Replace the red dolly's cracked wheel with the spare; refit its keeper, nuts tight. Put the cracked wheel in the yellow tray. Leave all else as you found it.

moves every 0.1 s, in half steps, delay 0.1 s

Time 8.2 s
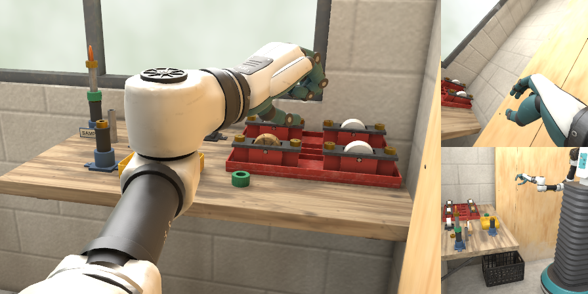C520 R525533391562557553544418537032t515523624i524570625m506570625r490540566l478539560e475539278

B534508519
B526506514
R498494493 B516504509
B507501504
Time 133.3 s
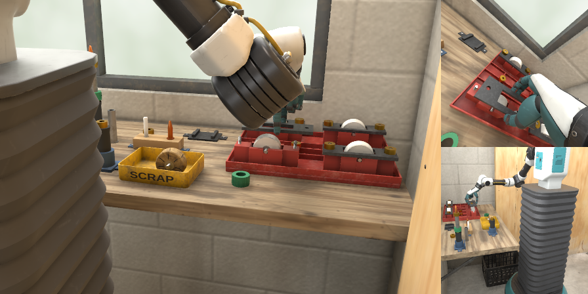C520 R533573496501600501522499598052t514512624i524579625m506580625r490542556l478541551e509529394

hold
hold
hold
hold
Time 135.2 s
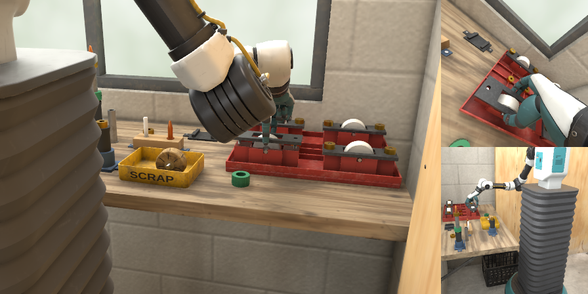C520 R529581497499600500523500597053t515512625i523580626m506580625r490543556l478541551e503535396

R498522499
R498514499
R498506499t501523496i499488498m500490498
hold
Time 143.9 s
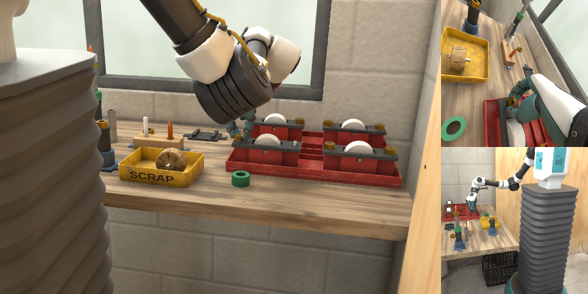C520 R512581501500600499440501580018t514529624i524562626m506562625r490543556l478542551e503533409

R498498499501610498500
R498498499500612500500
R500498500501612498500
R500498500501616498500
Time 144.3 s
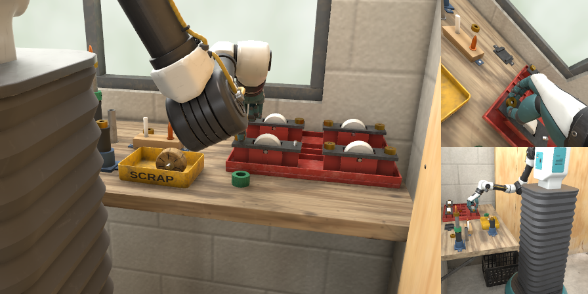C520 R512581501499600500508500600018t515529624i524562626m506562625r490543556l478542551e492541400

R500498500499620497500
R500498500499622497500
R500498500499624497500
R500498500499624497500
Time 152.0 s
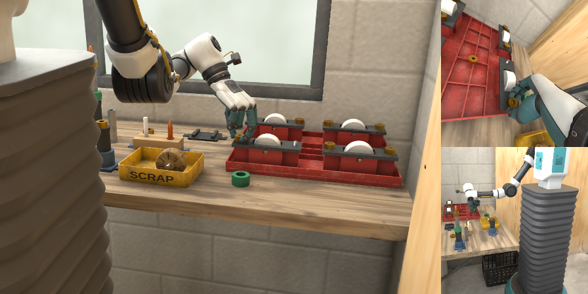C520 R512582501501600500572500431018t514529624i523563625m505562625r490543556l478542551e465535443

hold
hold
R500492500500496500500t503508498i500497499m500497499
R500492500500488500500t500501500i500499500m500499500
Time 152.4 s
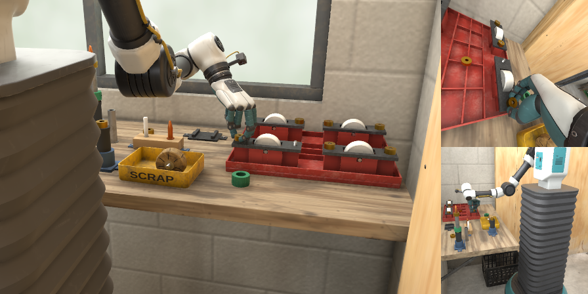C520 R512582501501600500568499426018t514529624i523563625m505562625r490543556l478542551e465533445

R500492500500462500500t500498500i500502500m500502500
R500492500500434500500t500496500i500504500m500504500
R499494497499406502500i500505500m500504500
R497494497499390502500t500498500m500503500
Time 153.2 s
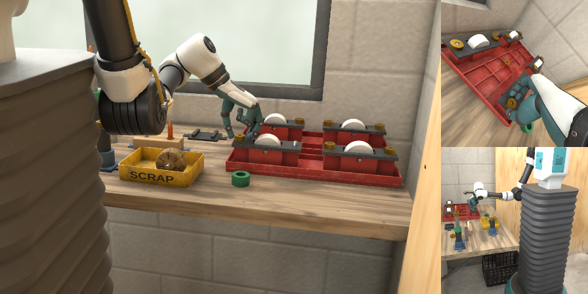C520 R512581501500600499599500515028t514524624i524568625m505568625r490543556l478542551e464546421

R498496499502382501500i500501500l500500504
R496498499502382501500r500501504l500500502
R498498499501384503500r500500502l500500502
R497498501499384502500r500500502
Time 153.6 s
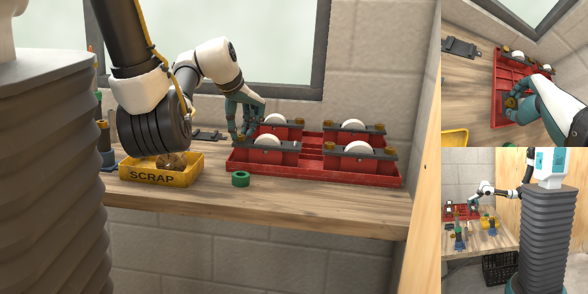C520 R512580501501600499566500575030t515524624i524569625m506569625r490541563l478540557e477547405

R497498501499386502500r500499502
R497498501499390502500l500500501
R498498499499392502500
R498496499499392504500
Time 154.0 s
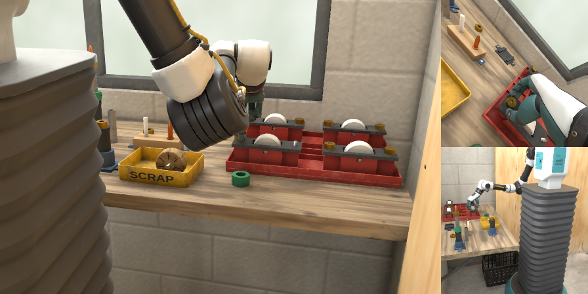C520 R512581501502600499486501599030t515524624i524569625m506570625r490541565l478540558e496539401

R499496502499390504500l501499501
R499496502499388504500
R497498501499386504500
R497498501499384502500
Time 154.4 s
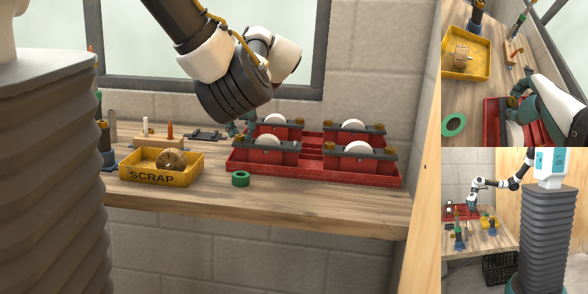C520 R513581501502600500430501571030t515524624i524569625m506570625r490541566l478539559e503532414

R496496501499388502500
R494496498497404501500
R495494496497428501500
R495494496497462501500
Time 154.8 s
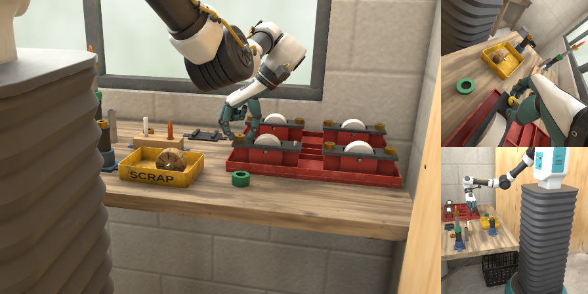C520 R512581501500600501400501498030t515524624i524569625m506570625r490540566l479539559e497525437

hold
hold
hold
R499496497t500504500i500496500m500496500
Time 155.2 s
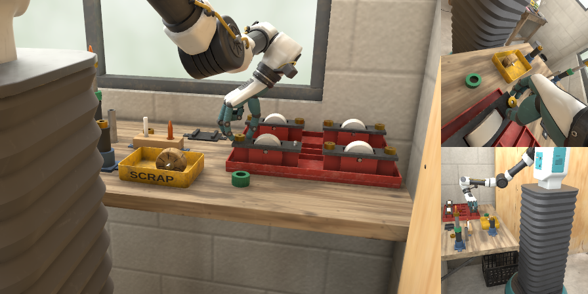C520 R512581501500600500402500481030t515524624i524569625m506570625r490540566l479539559e495522443

R498496499501502498500m500495500
hold
Rt500503500i500496500m500495500
R499496497500502500500t500503500i500501500m500495500
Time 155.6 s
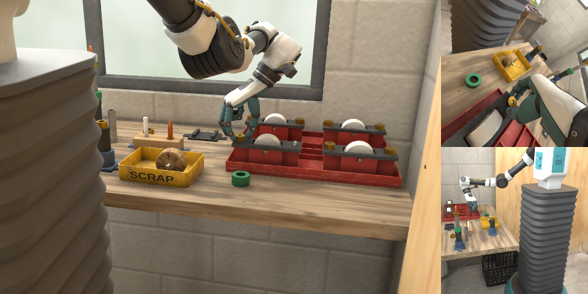C520 R512581501500600500402500482023t515528624i524566625m506565625r490540566l479539559e494523443

Rm499500500
R499498497500508500500i500498500m500499499
R499498497500516500500t501506498i499495499m500496498r500500498l500500498
R499498497500532500500t501504498i500496499r500500497
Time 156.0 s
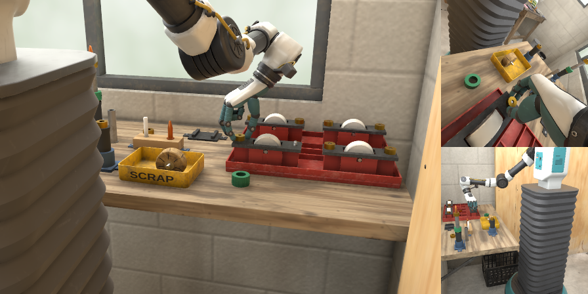C520 R512581501500600500401500485021t515529624i524566625m506565625r490540566l479539559e495523443

R499496496501552498500t501505498l501500497
R499496497501582498500t501506499i500497499m500495498r500500497
R499496496500604500500t501508499i499496499r500500497l501501497
R499496496502614501500t501509498i499495499m499494498
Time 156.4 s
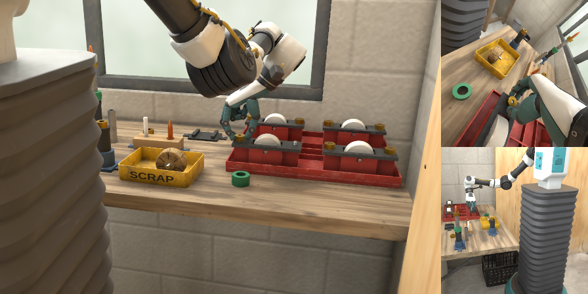C520 R512581501501600499404501526020t515530624i524565625m507564625r490540562l479539556e499528431

R499496497502616501500t501511497i499494498m499493497r500500497l500500498
R496496499502614501500t502511497i499493498m499492497l500500498
R496496499502608501500r500501497l500500498
R496496499503608499500l500501498
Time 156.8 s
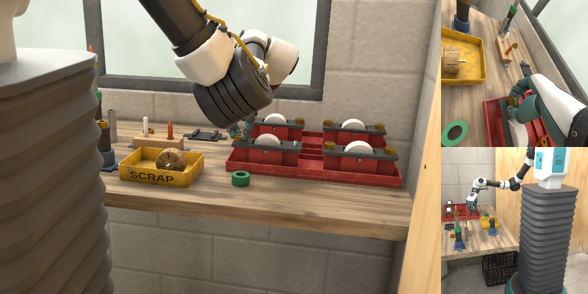C520 R512581501500600499440501580019t515531624i524565625m506564625r490540560l479540554e503533408

R498496499503608499500r500501498
R497496501501610498500
R497498501501614498500m500494498r499501499l500501499
R497496501501616498500
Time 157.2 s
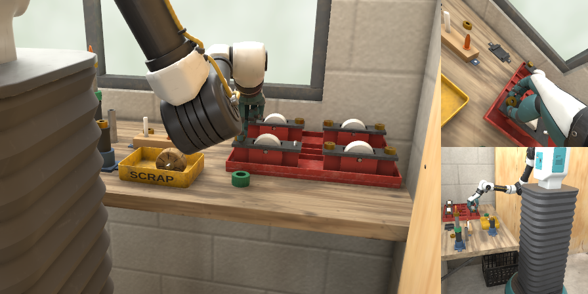C520 R512581501500600499508501600018t515531624i524565625m506562625r490541557l479541552e492541400

R497496501501620498500
R499496502499622497500m501496498r500501499
R499498502499622497500
R499498502499622497500
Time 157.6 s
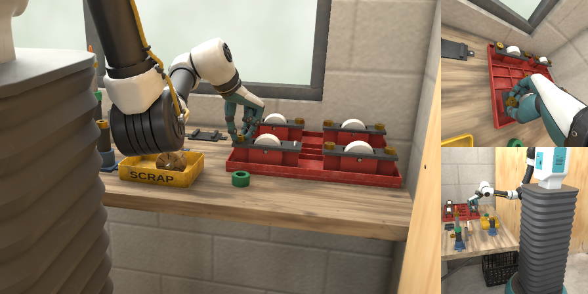C520 R512581500499600500582501557018t515530624i524564625m506562624r490542556l478541551e472547408

R499496502499622497500
R499496502499622497500
R499496502499622497500
R499496502499614497500
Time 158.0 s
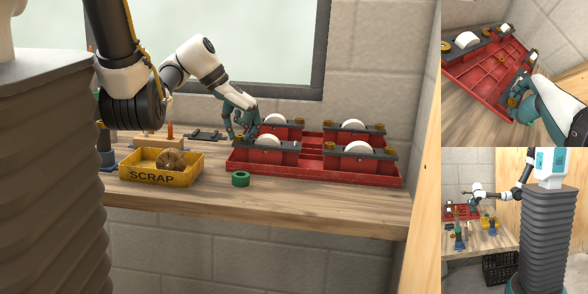C520 R512582500499600501598501480018t514529624i524563624m507562624r490543556l478541551e463544427

R501496503498598499500
R502494501498576499500t505513496i499496499m499496499
R503494499498542499500
hold
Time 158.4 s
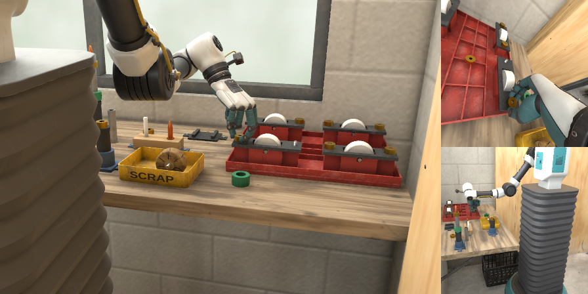C520 R512582501500600500570500429018t513529624i524563625m506562624r490543556l478541551e465535443

hold
R501494498501496498500t505512497m500497499
R502494501501488498500t502505499i500498500m500499500
R502494501501464498500t500499500i500501500m500501500
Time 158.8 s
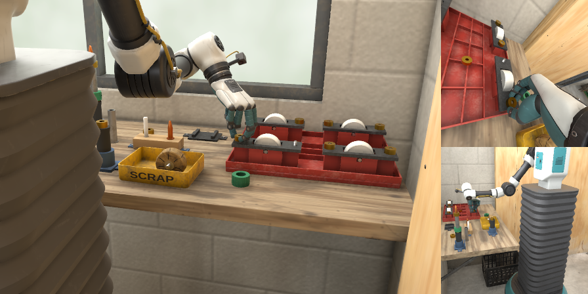C520 R512582501500600500569500428019t514529624i524563625m506562625r490543556l478541551e466534444

R502492501500434500500t499497500i500503500m500503500
R501492498500408500500t500496500i500504500m500504500
R497494497500390500500t500498500i500503500m500503500
R495494496501382498500
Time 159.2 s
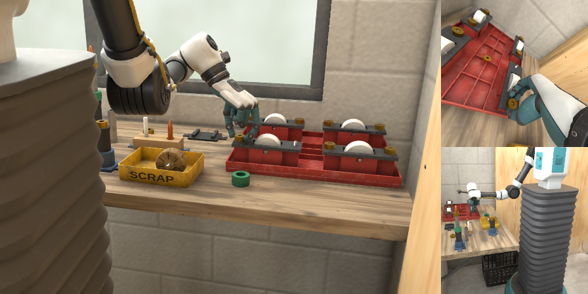C520 R513581501500600500591500458025t513525624i524566625m505565625r490543556l478541551e463539436

R497494497501380498500
R499496497501380498500t501500500i500501500m500502500r500498503l501498502
R498498499500382500500i500502500m501503500r500498506l501498505
R498498499500380500500r500498506l501498505
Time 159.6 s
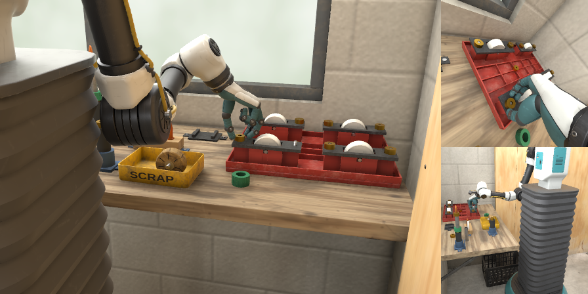C520 R512581501501600500590500544028t513525624i524568625m505567625r490541558l479540552e466547416

R497496501502382501500t501499500r500500503
R496496499501384503500r500500502l500500502
R496496501499384502500r500500502l500500502
R497496501499386502500
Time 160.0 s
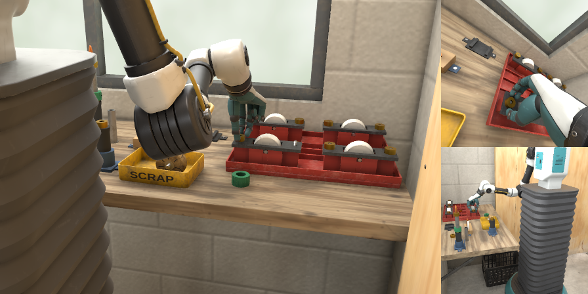C520 R513581501501600500542500591030t514524624i524569625m506569625r490541562l479539556e482545402

R497496501501390503500r500500502l500500502
R498496499501392503500r500500502
R498496499499390502500r500500502
R499496502499390502500
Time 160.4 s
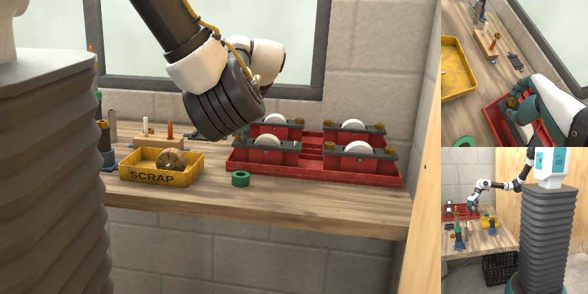C520 R512581501502600500460501592030t515524624i524569625m506569625r490540565l478539559e500536402

R499496502499388502500
R497498501499386504500
R496498501497382501500
R496498501497388501500
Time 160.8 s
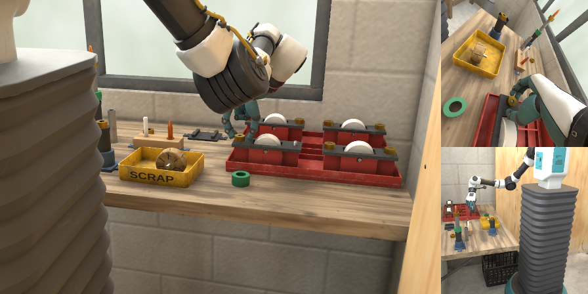C520 R513581501501600500409501541030t515524624i524569625m506569625r490540566l478539559e503531419

R494496498497404501500
R494496498497430501500
R495494496497462501500
hold
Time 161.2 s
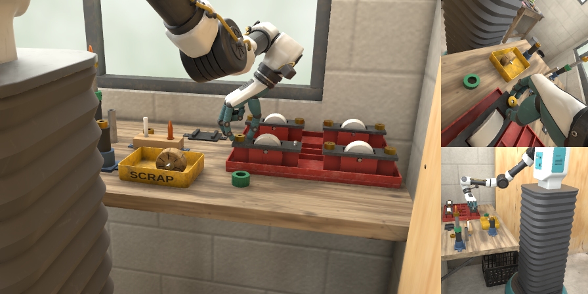C520 R512582501500600500401500484030t515524624i524569625m506569625r490540566l478539559e495523441

hold
hold
R498496499501502498500t500504500i500497500m500496500
hold
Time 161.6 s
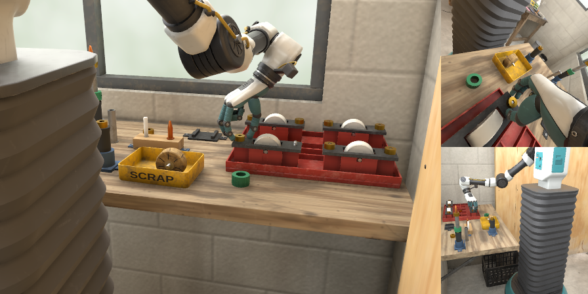C520 R512581501500600499402500481030t515524624i524569625m506569625r490540566l478539559e494522443

Rm500496500
R497496497500502500500t500503500i500497500m500496500
Rt500503500m500495500
R499498497500504500500i500497500m500501500
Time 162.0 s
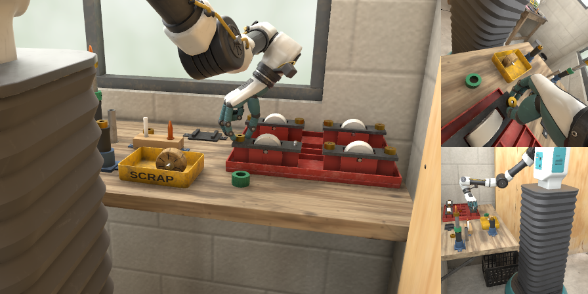C520 R512581501500600500402500482023t515528624i524566625m506566625r490540566l478539559e494523443

R499496497500508500500t500498501i500497501m500501500
R499496497500514500500t501502500i499500500m500497499
R499498497503532499500t501507498i499498499m500494498r500500498l501500499
R499498497503552499500t501511497i499496498m500493498r500500497l501500497
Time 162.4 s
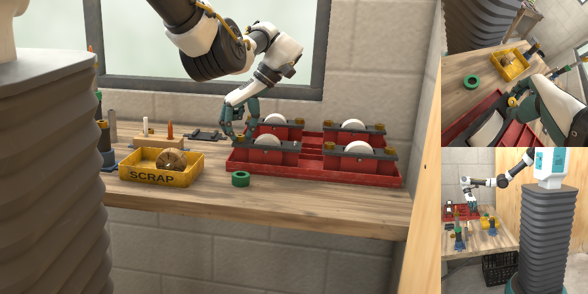C520 R512581501500600500401500489022t515528625i524565626m507565625r490540566l478539559e495523441

R499498497500582500500t501511497m499493498
R499496497500604500500t501511497i499494499m499493498r500500497
R499496497502616501500t501511497r500500497l501501498
R498496499502616501500i499494498m500492497l501501498
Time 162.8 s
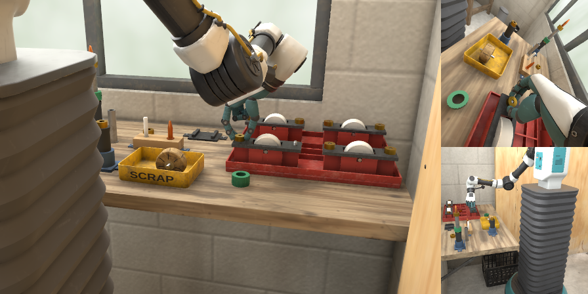C520 R512581501501600499410501544018t515531624i524565625m506564625r490540562l479539556e501529425

R498496499502612501500r500500497l500501498
R498498499502610501500l500500498
R498496499503608499500r500501497l500500498
R497496501503610499500
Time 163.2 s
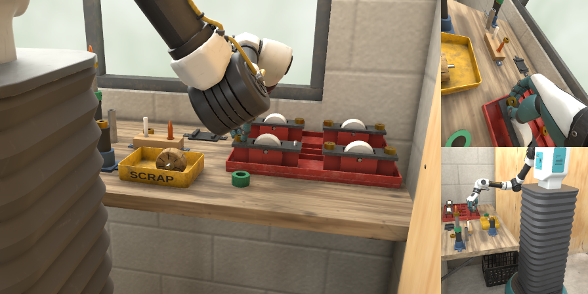C520 R512582501500600499464501593018t515531624i524564625m506563625r490540559l479540553e502535404

R497496501501610498500t501507498i499496499m500495498r500501498l500501498
R499496502500614500500
R499498502500616500500t501510497m500494498r499501498
R500498500501618498500t501511497i499495499l500501499
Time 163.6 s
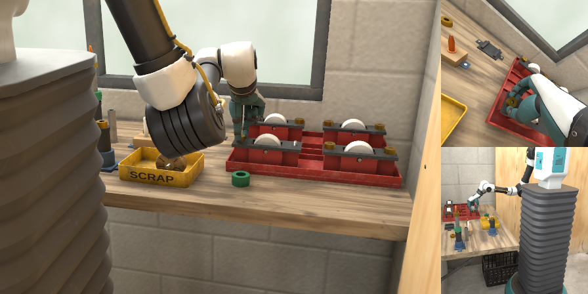C520 R512581501499600500536500593019t515530624i523564625m506563625r490541557l479541551e487543401

R500496500499620497500t501513497r499501499
R500496500499620497500i499495499m499493498r500501499
R499498502498622499500t500512497m499494498
R500498500498622499500t501514496r500501500
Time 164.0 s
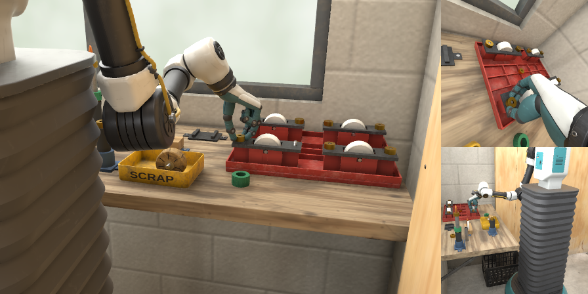C520 R512581501499600500587500549019t515529624i523564625m506562625r490542556l478542551e468547412

R500498500498622499500t501514496m500494497
R500498500498622499500
R500496500498616499500
R501496498498598499500
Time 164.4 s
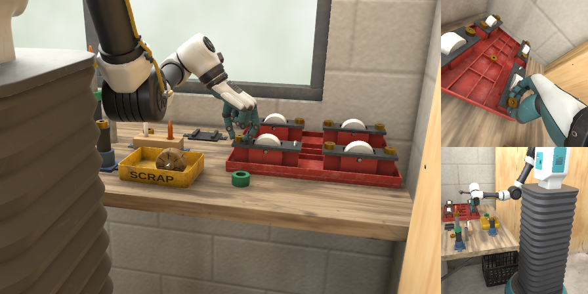C520 R512582501500600501595500470018t514529624i523563625m506562625r490543556l478542551e463541432

R501496498498574499500
R501496498498540499500
hold
hold
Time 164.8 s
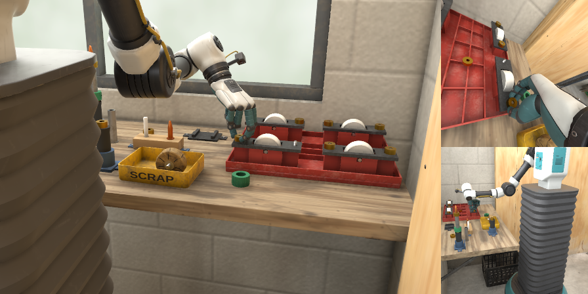C520 R512582501501600500568499427018t513530624i523563625m506563625r490543556l478542551e465534444

hold
R501496498499496502500t503508498i500497499m500495498
R501494498500488500500t500501500i500499500m500499500
R501494498500464500500t500498500i500502500m500502500
R501494498500434500500t500497500i500504500m500504500
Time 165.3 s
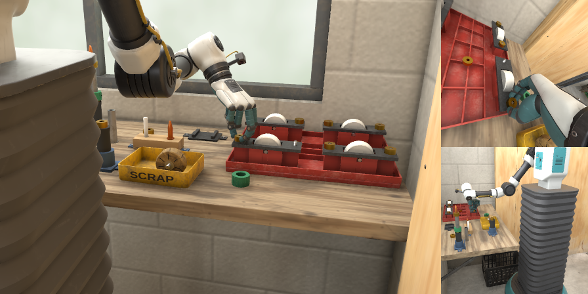C520 R512581501501600500570499429019t513529624i523563625m506563625r490543556l478542551e465534444

R499494497500408500500t500496500i500505500m500505500
R497494497500392500500i500503500
R497496497500384500500m500502500
R499496497500380500500t501499500i500501500m500502500r500499504l500499503
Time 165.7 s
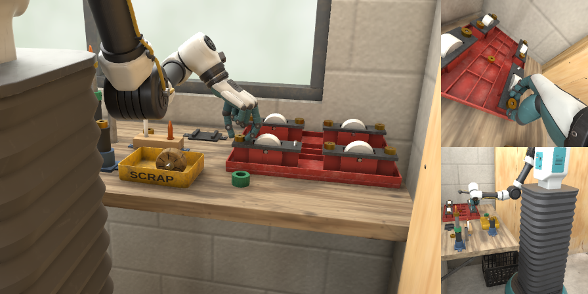C520 R512581501500600500597500475028t513524624i523568625m506568625r490543556l478542551e463542431

R499496497500382500500
R498496499500380500500i500502501r500498507l501498506
R498498499502382501500t501500500l500499503
R498498499502380501500r500500503
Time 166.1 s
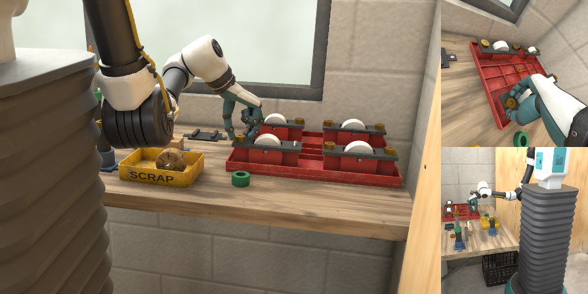C520 R513581501500600499585500552031t514524624i523569625m506570625r490542560l478540554e468547412

R496498499500382500500r500500502l500500502
R496496501500384500500r500500502
R496496501499388502500
R497496501499390504500r500500502l501500502
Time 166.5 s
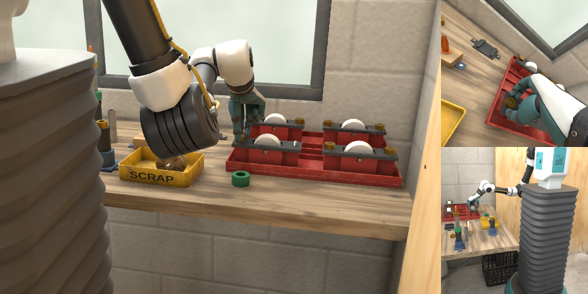C520 R512581501502600500523500597031t515524624i523570626m506570625r490541564l478540557e487543401

R500496500499392504500r500499501
R500496500499392502500
R498496499499390502500l500499501
R497498501499388504500
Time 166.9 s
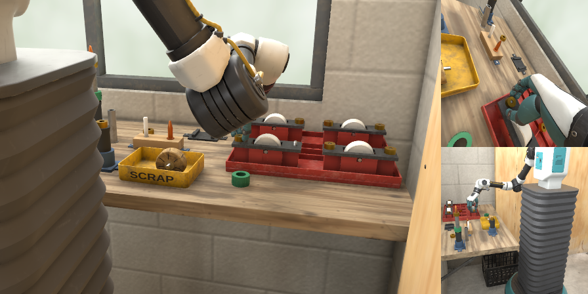C520 R512581501502600500460501592031t515524624i523570626m506570625r490540566l479540559e502534405

R497498501499386504500
R497498501499384502500
R496496501499388502500
R494496498497404501500
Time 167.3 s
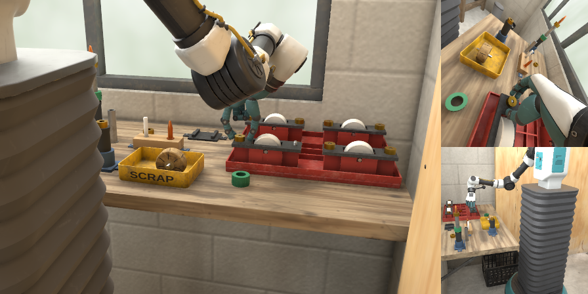C520 R513581501501600500408501540031t515524624i523570626m506570625r490540566l478539560e501529426

R494494498497430501500
R495494496497464501500
hold
R498496495498498499500
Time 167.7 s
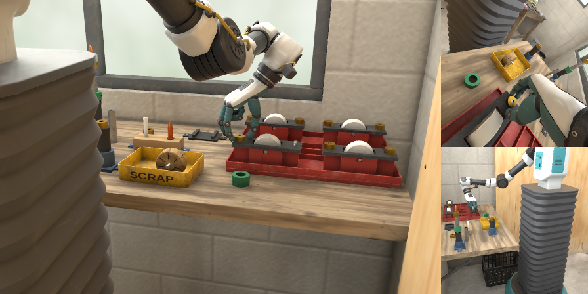C520 R512581501500600501402500483031t515524624i523570626m506570625r490540566l478539560e495523442

hold
hold
R498496499t500505500i500494500m500495500
hold
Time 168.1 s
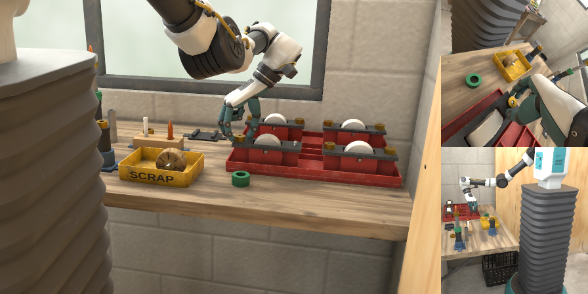C520 R512581501500600500402500482031t515524624i523570626m506570625r490540566l478539560e494522443

R499496497500502500500t500505500i500493500m500495500
Rt500504500i500498499m500495500
Rt500504500m500495500
R499496497501502498500t501502499i500495499m500499499
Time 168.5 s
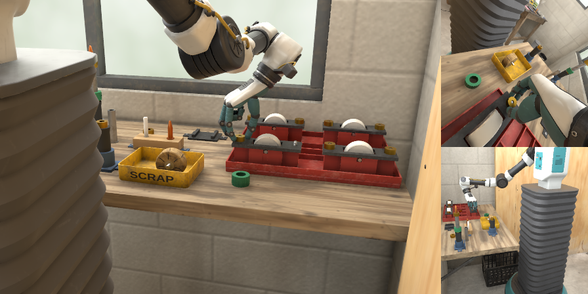C520 R512581501500600500402500482021t515529624i524565626m506565626r490540566l478539560e495522443

R499496497501508498500t501508498i499492499m500496498r500501498l500501498
R499496497500516500500t502511497i499490498m500494497r500500497l501500497
R499496497500532500500i499492498l501501497
R499498497500552500500t502512496i499491497m500493497r500500497l501501497
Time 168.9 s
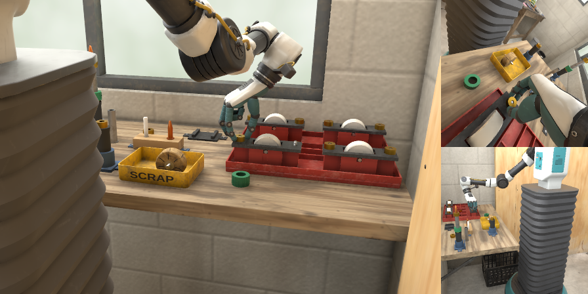C520 R512581501501600500401501486019t515530624i524564626m506564625r490540565l478539559e495523441

R499498497501580498500t502514496i498491497r500500497
R501496498502602501500t502516495i498490497m500492497l500500498
R499496497502614501500t502515495r500500497l500500498
R499496497502616501500l500500498
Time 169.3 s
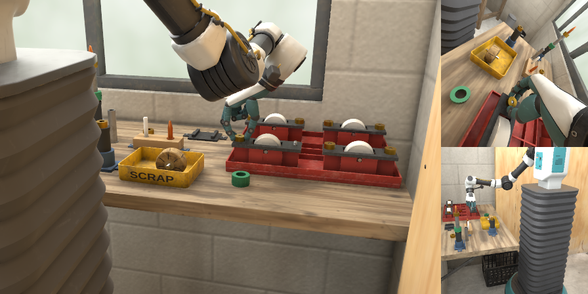C520 R512582501501600499406501533018t515531624i524564626m507564625r490540561l479540555e501529425

R498496499502612501500r500501497l500501498
R498496499502610501500
R498496499503610499500r500501498l500501498
R498496499501612498500t501509498i498492498m499495498r500501498
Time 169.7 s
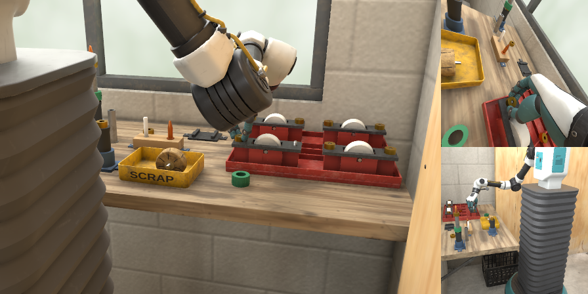C520 R512582501500600499454501589018t515531624i524564626m507564625r490541558l478541553e502534405

R498496499501612498500t502511497i498491497m499494497
R497496501500614500500r499501499l500501499
R500496500501614498500t502510497i499492497m500495498r499502499
R500496500501616498500t502513496
